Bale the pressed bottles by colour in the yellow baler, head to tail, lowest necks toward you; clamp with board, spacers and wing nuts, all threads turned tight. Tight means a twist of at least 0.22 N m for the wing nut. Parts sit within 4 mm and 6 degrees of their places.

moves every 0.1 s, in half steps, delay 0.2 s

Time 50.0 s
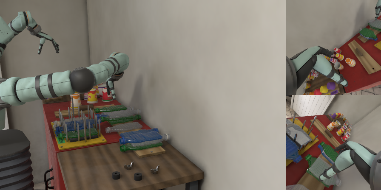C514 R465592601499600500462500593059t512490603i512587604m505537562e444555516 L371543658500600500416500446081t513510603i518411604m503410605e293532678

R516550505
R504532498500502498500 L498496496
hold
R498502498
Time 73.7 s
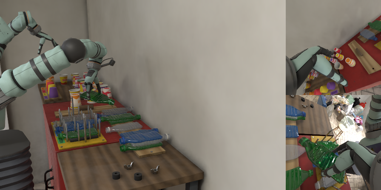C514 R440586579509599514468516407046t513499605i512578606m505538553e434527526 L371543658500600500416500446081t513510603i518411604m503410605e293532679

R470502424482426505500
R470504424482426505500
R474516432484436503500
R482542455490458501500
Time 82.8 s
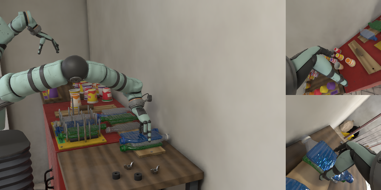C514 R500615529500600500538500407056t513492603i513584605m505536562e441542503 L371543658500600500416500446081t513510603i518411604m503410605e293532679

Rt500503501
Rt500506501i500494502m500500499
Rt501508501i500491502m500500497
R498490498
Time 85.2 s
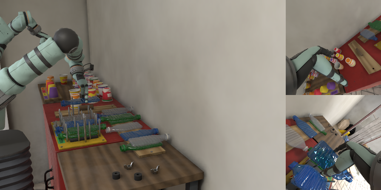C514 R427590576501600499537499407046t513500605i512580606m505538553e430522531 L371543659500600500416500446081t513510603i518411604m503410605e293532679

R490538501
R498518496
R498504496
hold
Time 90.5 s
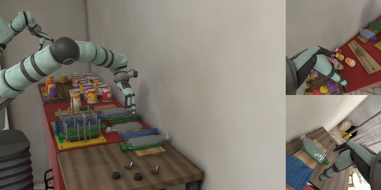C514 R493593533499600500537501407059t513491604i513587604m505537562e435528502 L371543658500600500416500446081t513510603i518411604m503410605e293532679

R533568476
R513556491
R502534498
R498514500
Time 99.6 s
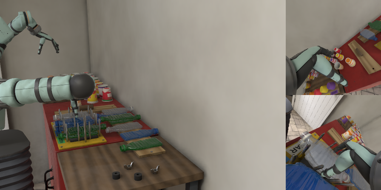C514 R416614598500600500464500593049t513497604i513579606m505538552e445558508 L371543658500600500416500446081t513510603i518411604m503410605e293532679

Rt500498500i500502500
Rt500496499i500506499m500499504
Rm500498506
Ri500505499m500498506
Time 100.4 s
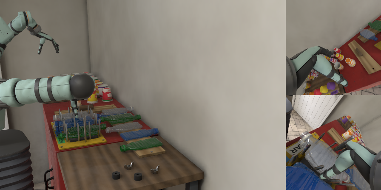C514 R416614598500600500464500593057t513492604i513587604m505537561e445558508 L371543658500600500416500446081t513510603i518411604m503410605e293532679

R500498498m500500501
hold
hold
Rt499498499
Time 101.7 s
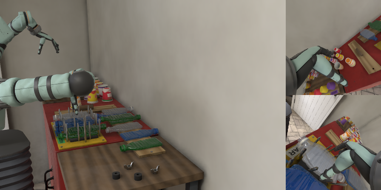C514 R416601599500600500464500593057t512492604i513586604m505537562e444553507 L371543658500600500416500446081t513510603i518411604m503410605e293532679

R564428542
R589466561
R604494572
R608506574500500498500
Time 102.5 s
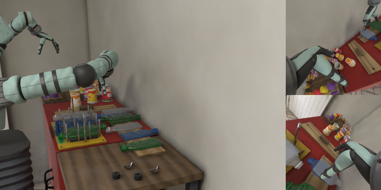C514 R453592624499600500463500593057t512492604i513586604m505537562e441554534 L371543658500600500416500446081t513510603i518411604m503410605e293532679

R527570515
R510552505
R502528498
R500510496
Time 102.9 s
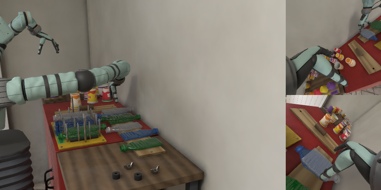C514 R461607629500600500464500593057t512492604i513586604m505537562e439562543 L371543659500600500416500446081t513510603i518411604m503410605e293532679

hold
R498498496500498500500
hold
hold
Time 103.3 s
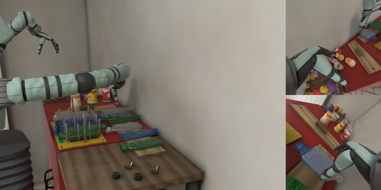C514 R461607629500600500463500593057t512492604i513586604m505537562e439563543 L371543658500600500416500446081t513510603i518411604m503410605e293532678

hold
hold
R496506498
R496518498500502500500
R498534498
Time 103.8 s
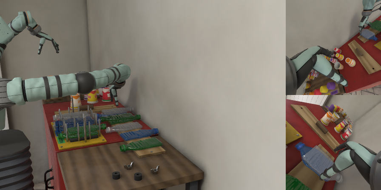C514 R461608629500600500463500593057t512492604i513586604m505537562e439563543 L371543658500600500416500446081t513510603i518411604m503410605e293532679

R498544498500504500500
R496538498
R496524496
R498510496
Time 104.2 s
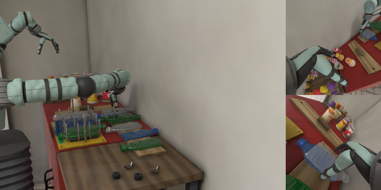C514 R460617629500600500465500594057t512492604i513586604m505537562e439568543 L371543659500600500416500446081t513510603i518411604m503410605e293532679

hold
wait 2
Rt501506501i500492501
hold
Rt500506500i500492500
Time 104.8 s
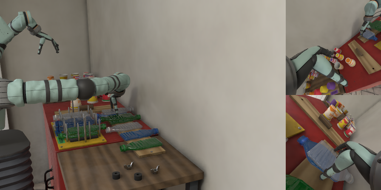C514 R460619629500600500465500594055t512493604i513585605m505537562e439569543 L371543659500600500416500446081t513510603i518411604m503410605e293532679

Rt500499500i500499500
Rt500504501i500495501
Rt500508502i500492502m500500497
R498490496
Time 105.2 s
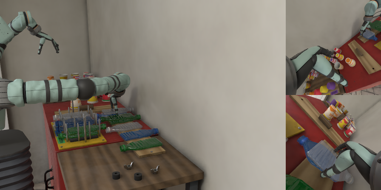C514 R460619629500600500465500594050t513496605i513580605m505537562e439569543 L371543658500600500416500446081t513510603i518411604m503410605e293532679

R498476498t500508501i500492501
R498454498m500500497
R496426496
R487402489m500500497
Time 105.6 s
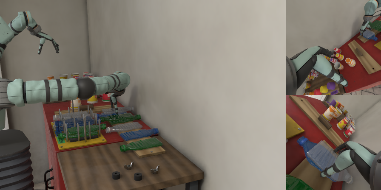C514 R461614629500600500465500594047t513498605i513578606m505537559e439566543 L371543659500600500416500446081t513510603i518411604m503410605e293532679

R473388479
R448400461t500507501m500500497
R421428442
R402460429500498500500
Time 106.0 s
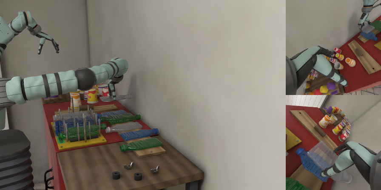C514 R456594627500600500465500594047t513498605i513578606m505537556e441553535 L371543659500600500416500446081t513510603i518411604m503410605e293532678

R392484422m500501498
R390496420500498502500
R390500422
R404516433
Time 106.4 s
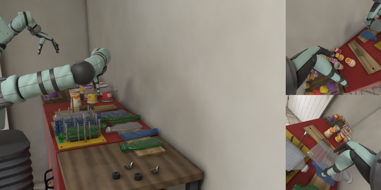C514 R435587611502600500465500594047t513498605i513578606m505537553e443548515 L371543658500600500416500446081t513510603i518411604m503410605e293532679

R431544450
R459554472498496504500
R483544487
R494526496
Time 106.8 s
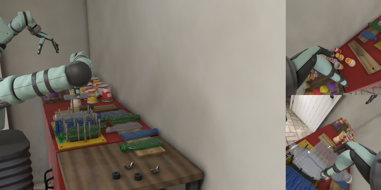C514 R417594599501600500464500593047t513498605i513578606m505538553e443549506 L371543658500600500416500446081t513510603i518411604m503410605e293532679

R498508498500500500500
hold
hold
R498498498
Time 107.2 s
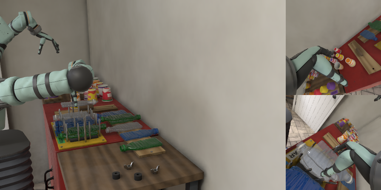C514 R416599598500600500463500593047t513498605i513578606m505538553e444551506 L371543658500600500416500446081t513510603i518411604m503410605e293532679

hold
hold
hold
hold
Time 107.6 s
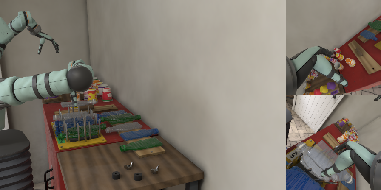C514 R416599598500600500463500593047t513498605i513578606m505538553e444551506 L371543658500600500416500446081t513510603i518411604m503410605e293532679

R498508500
R498520500
R498532500e504514504
R498540500e504516504
R500534500e504516502
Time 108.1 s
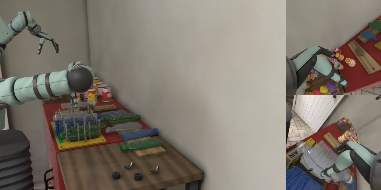C514 R416603598500600500463500593047t513498605i513578606m505538553e444553507 L371543658500600500416500446081t513510603i518411604m503410605e293533679

R498522498
R496512496
R498500498
hold
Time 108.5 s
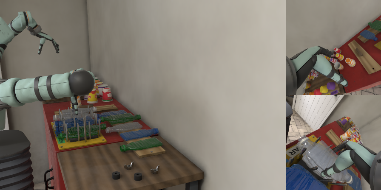C514 R416609599500600500463500593047t513498605i513578606m505538553e444556508 L371543658500600500416500446081t513510603i518411604m503410605e293533679

hold
R498498498t499505501i500495501
R498500498t500502500i500498500
Rt500499500i500501500
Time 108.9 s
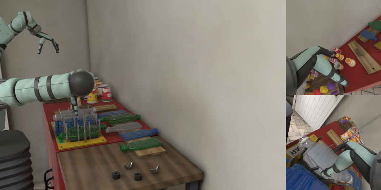C514 R416609599500600500463500593047t513498605i513578606m505538553e444556508 L371543658500600500416500446081t513510603i518411604m503410605e293533679

Rt500499500i500501500
Rt500498500i500502500
Rt500498500i500502500
Rt500496499i500506499m500500501
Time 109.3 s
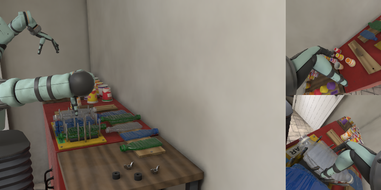C514 R416610599500600500463500593052t512495605i512581606m505538553e445556508 L371543658500600500416500446081t513510603i518411604m503410605e293533679

Rt500495499i500507499m500499505
Rm500498506
Ri501503499m500499506
R500494498t501500500i500501500m500500505
R500484498
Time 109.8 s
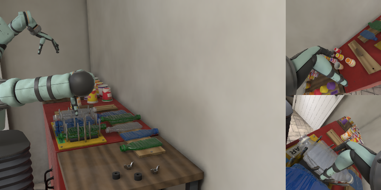C514 R416610599500600500463500593058t512491604i513586605m505536558e444556508 L371543658500600500416500446081t513510603i518411604m503410605e293533679

R498470498
R498444498m500500501
R506422498m500500501
R538420502
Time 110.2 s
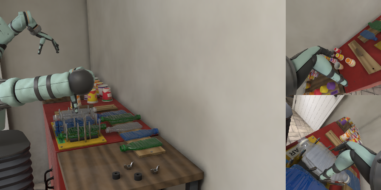C514 R416603599500600500463500593059t513491604i512588604m505537561e444553507 L371543658500600500416500446081t513510603i518411604m503410605e293533679

R576430506
R604460510
R619490512
R628502511
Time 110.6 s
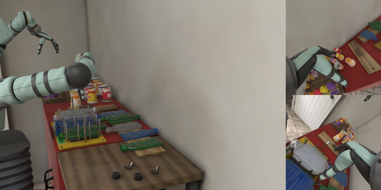C514 R434589601500600500463500593059t513491604i512588604m505536562e443549507 L371543658500600500416500446081t513510603i518411604m503410605e293533679

R626506511
R620522511
R610538510
R578558506
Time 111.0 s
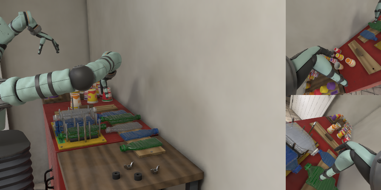C514 R462593603499600500463500593059t513491604i512588604m505537562e444553514 L371543658500600500416500446081t513510603i518411604m503410605e293533679

R542572502
R518560499
R504536498
R496516498
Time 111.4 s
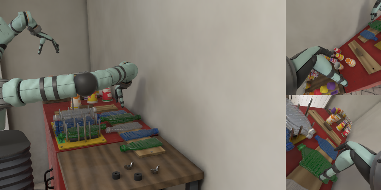C514 R471605604499600500463500593059t513491604i512588604m505537562e445560521 L371543658500600500416500446081t513510603i518411604m503410605e293533679

hold
hold
hold
hold
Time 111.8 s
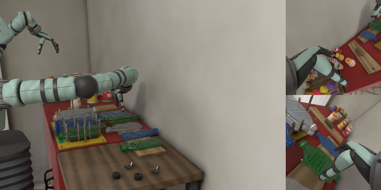C514 R470607604500600500463500593059t513491604i512588604m505536562e445562520 L371543658500600500416500446081t513510603i518411604m503410605e293533679

hold
hold
R498496498
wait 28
R498506498
R498520498
R498536498502502500500
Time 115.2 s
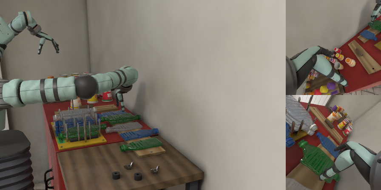C514 R470608604500600500463500593059t513491604i512588604m505537562e445562520 L371543658500600500416500446081t513510603i518411604m503410605e293533679

R498544498502504500500
R498538498
R498524498
R498510498
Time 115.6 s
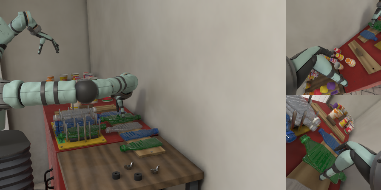C514 R470617604500600500465500594059t513491604i512588604m505536562e445567520 L371543658500600500416500446081t513510603i518411604m503410605e293533679

hold
hold
hold
hold
hold
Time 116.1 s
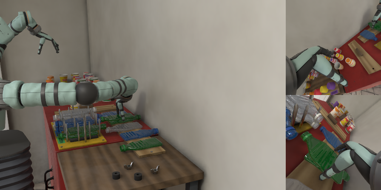C514 R470619604500600500465500594058t513491604i512588604m505537562e445568520 L371543658500600500416500446081t513510603i518411604m503410605e293533679

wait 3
Rt499506501i500495501
Rt499508501i500492501
hold
Rt500504500i500495500
Rt500501501i500498501
Rt500506501i500494501m500500498
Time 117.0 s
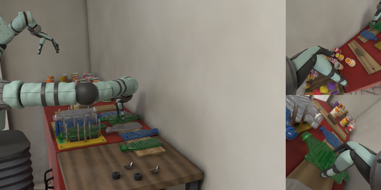C514 R470619604500600500465500594049t512497605i512581605m505537562e445568520 L371543658500600500416500446081t513510603i518411604m503410605e293533679

R498494498t500508501i500492501m500500497
R498486498
R498472498t501508501m500500497
R498446498i501493501m500500497
